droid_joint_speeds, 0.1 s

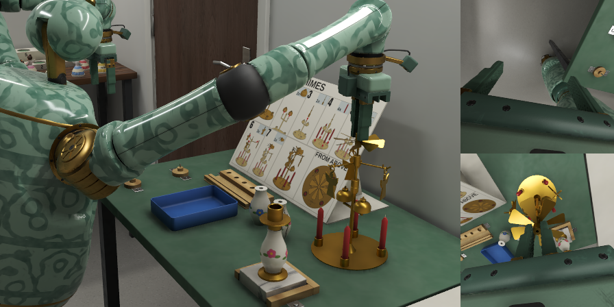R joints 150 43 -123 55 -116 135 -31, 592 -436 258, 0 -1 -100, -23 -97 1, 13. L joints 27 134 4 121 164 -96 54, 389 366 203, 0 0 -100, 0 -100 0, 110. Torso joints 164. Base. Camera -239 -1266 636, 51 79 -35, 84 -54 1

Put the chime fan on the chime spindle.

[-0.01, 0.07, 0.03, 0.11, 0.00, -0.05, 0.08, 1.00, 0.01, 0.00, 0.00, 0.00, 0.00, 0.00, 0.00, 0.00, 0.000, 0.000, 0.000, 0.00]
